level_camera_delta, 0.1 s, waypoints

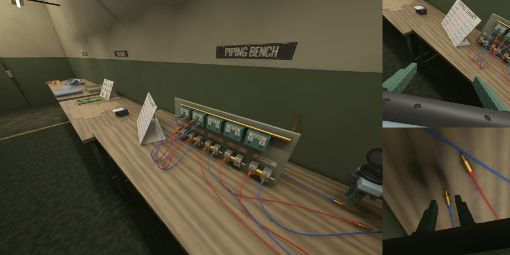R 634 497 305, -1 100 1, -71 0 -70, 34. L -516 153 191, 9 55 83, 99 0 -11, 110. Base. Camera 1405, 0 49 87, 100 0 0

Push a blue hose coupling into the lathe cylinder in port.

R493504507480501481500 L500499500501500500500 B500501500
